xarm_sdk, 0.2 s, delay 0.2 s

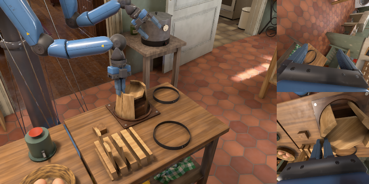R 521 -127 142, 10 -26 -96, 64 76 -14, 12. L 557 303 282, 70 12 -71, 72 -5 70, 94. Base. Camera 864 -917 743, -25 78 -58, 95 30 -1
right.set_servo_cartesian([520.7, -127.3, 141.5, -171.8, 14.0, 141.9])
right.set_gripper_position(106)
left.set_servo_cartesian([557.2, 302.9, 282.0, 135.4, -6.9, 93.0])
left.set_gripper_position(850)
base.move(0.0, 0.0, 0.0)

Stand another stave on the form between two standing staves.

right.set_servo_cartesian([520.9, -127.4, 139.9, -171.9, 13.9, 142.0])
right.set_gripper_position(196)
left.set_servo_cartesian([557.8, 302.8, 281.5, 135.4, -6.9, 93.0])
